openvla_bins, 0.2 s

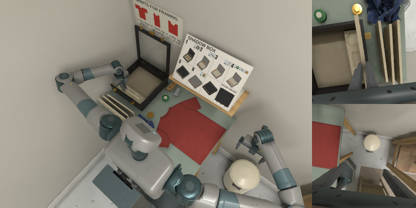R 522 283 1271, 9 50 86, 78 51 -37, 128. L -239 -116 1716, 9 49 86, -64 69 -33, 11. Base. Camera 1565, -9 -49 -87

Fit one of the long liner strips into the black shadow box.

128 128 128 128 128 128 255 128 129 130 128 128 128 0 128 128 128
